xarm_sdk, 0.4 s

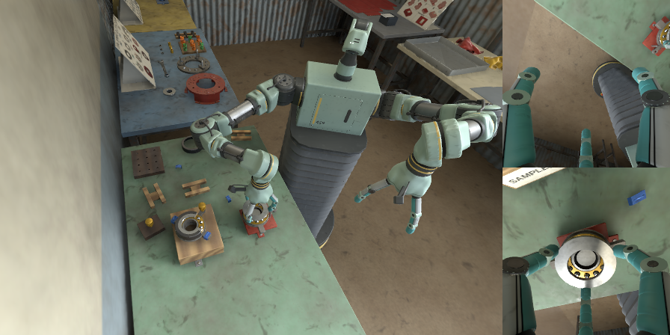R 469 -247 84, 0 0 -100, -95 32 0, 88, tips 0 -54 146, 45 26 147, -44 24 146. L 543 108 331, 0 0 -100, 0 -100 0, 142, tips 0 82 147, 71 -41 147, -71 -41 147. Base. Camera 1014 -247 928, -66 -4 -75, -15 99 7
right.set_servo_cartesian([468.9, -246.6, 84.2, -180.0, 0.0, -108.9])
right.set_gripper_position(528)
right.move_thumb(0.0, -53.7, 146.5)
right.move_index(45.3, 26.0, 146.6)
right.move_middle(-44.0, 24.4, 146.4)
left.set_servo_cartesian([543.0, 108.1, 331.4, -179.9, 0.1, 0.0])
left.set_gripper_position(850)
left.move_thumb(0.0, 82.0, 146.6)
left.move_index(71.1, -41.0, 146.5)
left.move_middle(-71.1, -41.1, 146.5)
base.move(0.0, 0.0, 0.0)

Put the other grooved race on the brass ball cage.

right.set_servo_cartesian([468.5, -244.4, 81.0, -180.0, 0.2, -108.9])
right.set_gripper_position(438)
right.move_thumb(0.0, -40.7, 145.6)
right.move_index(27.4, 15.9, 143.7)
right.move_middle(-26.5, 14.0, 143.4)
left.set_servo_cartesian([542.9, 108.0, 331.3, -180.0, 0.1, 0.1])
base.move(0.1, 0.1, 0.0)
